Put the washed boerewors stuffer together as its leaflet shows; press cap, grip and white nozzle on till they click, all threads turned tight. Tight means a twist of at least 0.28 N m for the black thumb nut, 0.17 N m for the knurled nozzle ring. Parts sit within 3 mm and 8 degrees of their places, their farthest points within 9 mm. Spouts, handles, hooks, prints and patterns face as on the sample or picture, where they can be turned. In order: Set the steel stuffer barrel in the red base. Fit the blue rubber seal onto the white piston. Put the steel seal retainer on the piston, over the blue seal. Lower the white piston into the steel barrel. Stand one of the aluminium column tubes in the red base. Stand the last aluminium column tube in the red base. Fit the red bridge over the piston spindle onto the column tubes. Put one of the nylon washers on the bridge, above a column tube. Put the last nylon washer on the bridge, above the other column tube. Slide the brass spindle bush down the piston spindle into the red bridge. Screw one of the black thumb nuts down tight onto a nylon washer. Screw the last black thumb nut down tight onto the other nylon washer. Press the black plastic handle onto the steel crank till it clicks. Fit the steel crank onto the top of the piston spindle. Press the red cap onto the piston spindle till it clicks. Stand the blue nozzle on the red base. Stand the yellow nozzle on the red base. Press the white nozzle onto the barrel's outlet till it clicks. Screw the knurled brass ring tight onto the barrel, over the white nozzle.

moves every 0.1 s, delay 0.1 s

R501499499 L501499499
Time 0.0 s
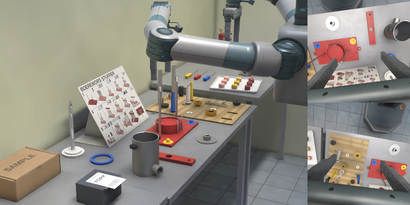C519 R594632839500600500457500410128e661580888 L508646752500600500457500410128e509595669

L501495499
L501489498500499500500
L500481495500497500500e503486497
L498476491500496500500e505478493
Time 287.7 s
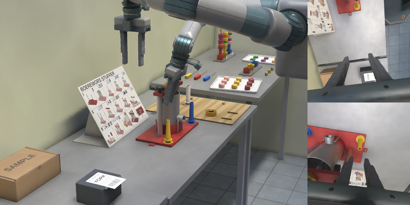C519 R515678760477597512455500411032e566585825 L481621705500600500589500454057e523552630

R502471500e500474499 L502470501e498472503
R502470500e500473499 L502470501e498472503
R502472500e500474499 L502472500e498472502
R501476501e499477498 L502477500e498474502
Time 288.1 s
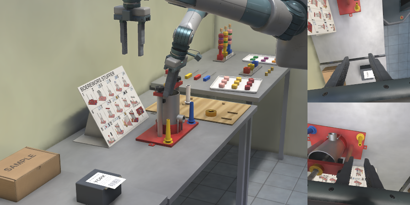C519 R515668760477597512455500411032e566576825 L481611705500600500589500454057e523542630

R501484501e499484498 L502483500e498482502
R501491500
hold
hold
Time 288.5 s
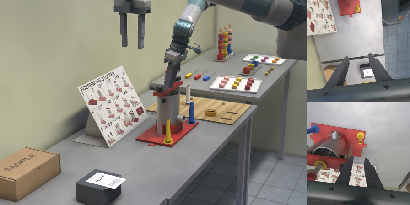C519 R515662760477597512455500411032e566569825 L481605705500600500589500454057e523535630

hold
hold
R502497501 L502498501
R502492501500502500500
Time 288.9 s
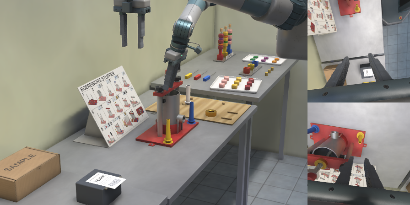C519 R515662760477597512455500411032e566569825 L481605705500600500589500454057e523535630

R502484501499504500500
R502469503499508501500
R503456507498513501512
R506448516498518501500
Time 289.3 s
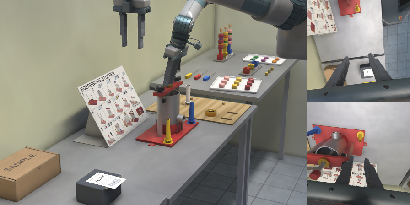C519 R515656760477597512450499413032e566567825 L481605705500600500589500454057e523535630

R509449526497521500500
R511457539497523500500
R513467549496524500500
R515480558496524500500
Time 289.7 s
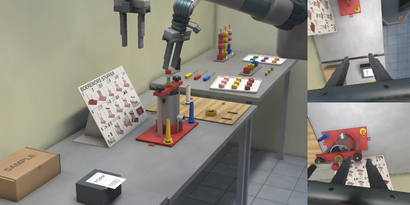C519 R517640769480597514431496428044e570557832 L481605705500600500589500454057e523535630

R517489563496524500500
R518495567497524500500
R518497568497524500500
R518498569497525500500e536500544
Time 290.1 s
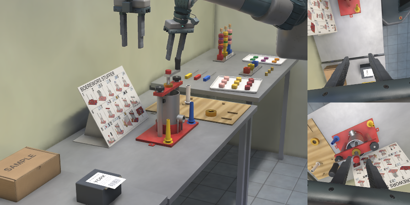C519 R522637790484598515414493450044e579555847 L481605705500600500589500454057e523535630

R518499570497525500500
R518499570497525500500
R518498570497524500500
R519498570497524500500
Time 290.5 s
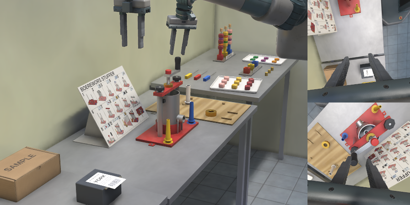C519 R528637813488598515403492477044e592555862 L481605705500600500589500454057e523535630

R519499570497524500500
R519499569497525500500e540503529
R518499569497525500500e539503526
R517500568497524500500e537504523
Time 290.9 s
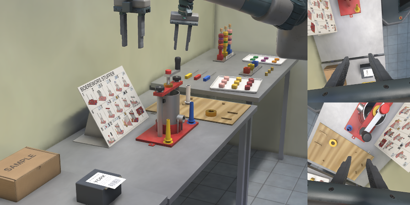C519 R533636836492599514400491505044e606556874 L481605705500600500589500454057e523535630

R517502567497524500500e535505520
R517506564497524500500
R516510561497524500500
R515515557497524501500
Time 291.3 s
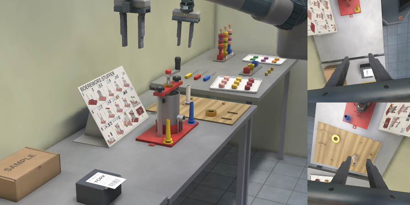C519 R539638858496599511406492532044e619558881 L481605705500600500589500454057e523535630

R514520553497524501500
R514526549497524501500
R513531545497525500500
R512538540497525500500
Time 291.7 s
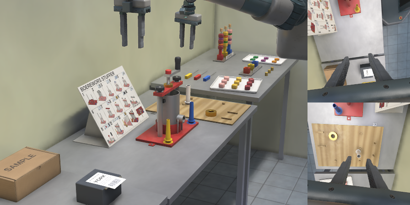C519 R543645876498600508418494557044e627562885 L481605705500600500589500454057e523535630

R510545536497524500500
R508553530498524501500e498527499
R507559524498523501500e492529496
R506564518498523501500e489532494
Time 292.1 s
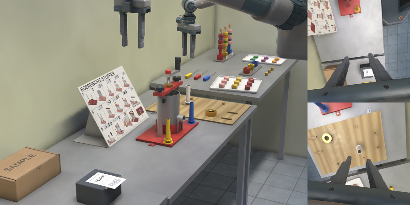C519 R546661887500600504438497578044e629570886 L481605705500600500589500454057e523535630

R504566512498521501500
R504566507498519501500
R502559503498516501500
R501546501499512501500
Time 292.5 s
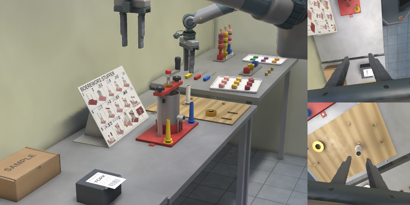C519 R547682892501600501458499591044e626581884 L481605705500600500589500454057e523535630

R501532500499508501500
R501517499500505500500
hold
hold
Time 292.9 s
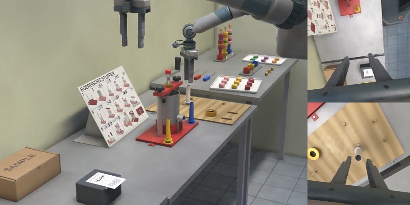C519 R547693892500600500467500594044e624588882 L481605705500600500589500454057e523535630

hold
R501499499
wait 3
R501498498
hold
hold
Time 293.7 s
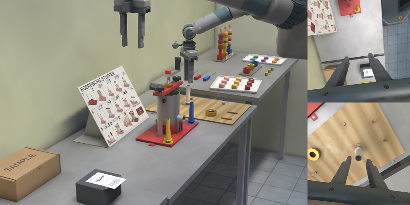C519 R547694892501600500467500595044e623589881 L481605705500600500589500454057e523535630

R501499499
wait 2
R501504500500499501500
R500510500
R500520499
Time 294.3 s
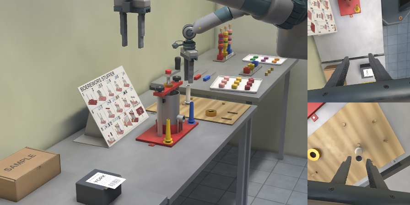C519 R547694891500600500467500594044e623589881 L481605705500600500589500454057e523535630

R500529499
R500534499
R501537499
R501537500
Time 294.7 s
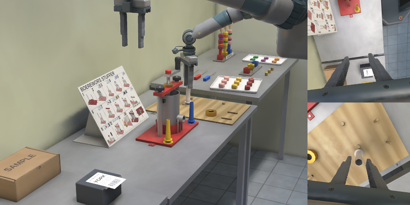C519 R547702891500600500467500594044e621594879 L481605705500600500589500454057e523535630

R501537499
R501533500
R501529499
R501521500
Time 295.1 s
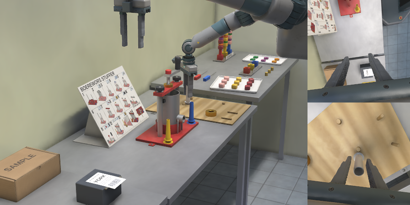C519 R546715891500600500467500594044e618602875 L481605705500600500589500454057e523535630

R501514499
R501507500
hold
hold
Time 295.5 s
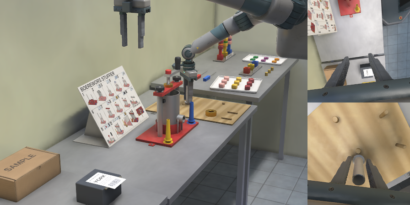C519 R546721891500600500467500594044e616607872 L481605705500600500589500454057e523535630

R501499499500500501460
R502499499500500500460
R502499500500500500472
hold
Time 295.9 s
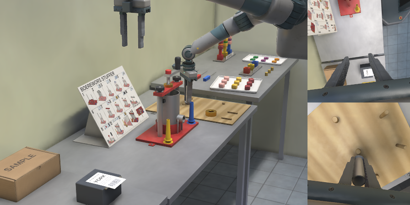C519 R546721891500600500467500594023e616607872 L481605705500600500589500454057e523535630

hold
R501499499
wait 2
R500492499500501502500
R500484499500501505500
R500470496500501509500
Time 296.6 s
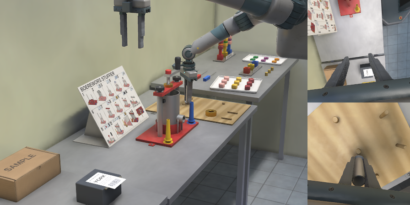C519 R546720891499600500467499594023e616607872 L481605705500600500589500454057e523535630

R502460491499499513500
R504459480497495516500e545472530
R507466470496490517500e547478525
R510478461494485517500e543487519
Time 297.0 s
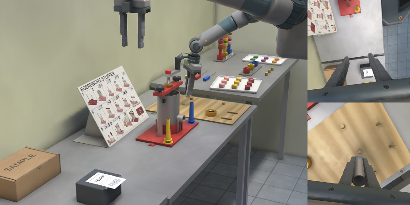C519 R546709888484599499465495594023e628598881 L481605705500600500589500454057e523535630

R511487456494482515500e538497512
R512495454494480514500e532502508
R513499452494479513500e528508504
R514501451494479513500e525508503
